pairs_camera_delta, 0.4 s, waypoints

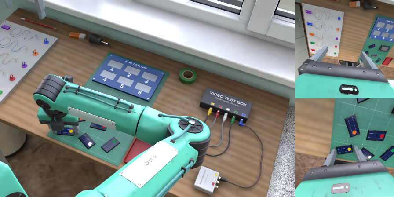R -255 97 1054, -2 54 84, 100 5 -1, 59. L -371 -271 1025, -3 61 79, 91 34 -23, 110. Camera 912, 3 -61 -79

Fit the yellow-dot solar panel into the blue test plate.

R: position x=+0 y=+1 z=+1 rotation rx=+0.3 ry=+0.0 rz=+0.0 grip=-4 | L: position x=+0 y=+0 z=+0
